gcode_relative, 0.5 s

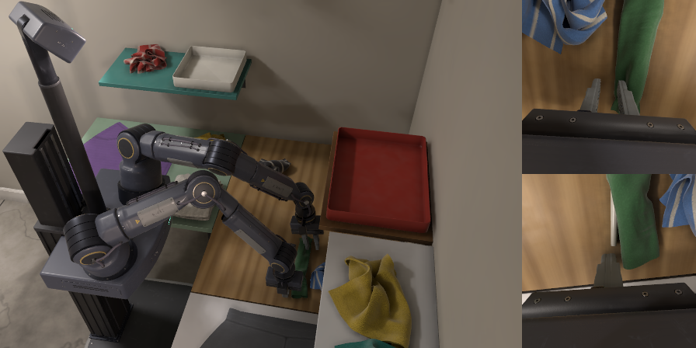R 591 -68 764, 4 9 -100, 100 -6 3, 0. L 660 127 780, 23 -15 -96, -97 6 -24, 25. Base. Camera 681 -927 2154, -13 70 -70, 99 16 -2

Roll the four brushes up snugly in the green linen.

T2 G91 G1 X0.3 Y0.0 Z-4.9
